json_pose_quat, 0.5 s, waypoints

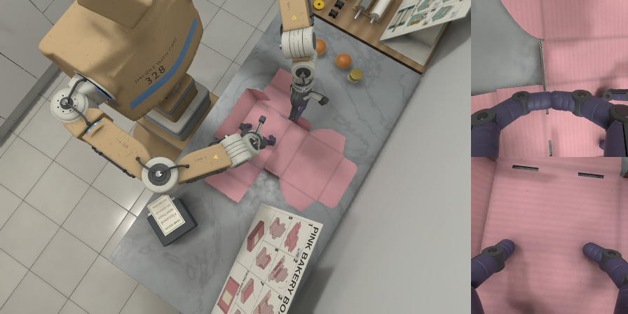R 447 15 17, -3 54 -84, 100 7 1, 69, tips 0 -44 145, 0 42 145. L 532 119 89, 26 -17 -95, -4 -99 17, 0, tips 0 7 129, 0 -3 129. Base. Camera 533 -279 1068, -10 16 -98, 84 55 0
{"right": {"position": [0.447, 0.015, 0.017], "rotation": [0.203, -0.654, -0.703, -0.193], "gripper": 0.069, "thumb": [0.000, -0.044, 0.145], "index": [0.000, 0.042, 0.145]}, "left": {"position": [0.532, 0.119, 0.089], "rotation": [0.085, 0.987, -0.008, 0.134], "gripper": 0.000, "thumb": [0.000, 0.007, 0.129], "index": [0.000, -0.003, 0.129]}, "base": [0.000, 0.000, 0.000]}

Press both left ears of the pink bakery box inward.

{"right": {"position": [0.446, 0.014, 0.009], "rotation": [0.202, -0.654, -0.705, -0.187], "gripper": 0.075, "thumb": [0.000, -0.045, 0.145], "index": [0.000, 0.047, 0.146]}, "left": {"position": [0.615, 0.117, 0.050], "rotation": [0.084, 0.975, -0.016, 0.205], "thumb": [0.000, 0.002, 0.125], "index": [0.000, 0.006, 0.122]}}
